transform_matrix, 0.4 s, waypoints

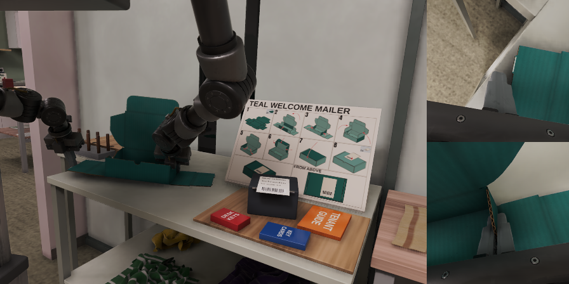R 613 -113 22, 68 8 -72, 5 -100 -7, 2. L 563 248 28, 40 2 -92, 5 -100 0, 0. Base. Camera -385 -404 350, 96 16 -22, 17 -99 3
right matrix: 0.727 0.045 0.685 0.613 -0.015 -0.997 0.082 -0.113 0.686 -0.069 -0.724 0.022; gripper: 0.002
left matrix: 0.914 0.050 0.403 0.563 0.047 -0.999 0.017 0.248 0.403 0.003 -0.915 0.028; gripper: 0.000
base: 0.000 0.000 0.000

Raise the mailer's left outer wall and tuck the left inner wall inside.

right matrix: 0.721 0.047 0.692 0.613 -0.017 -0.996 0.085 -0.114 0.693 -0.073 -0.717 0.015; gripper: 0.000
left matrix: 0.913 0.051 0.404 0.566 0.047 -0.999 0.019 0.242 0.404 0.002 -0.915 0.015; gripper: 0.001
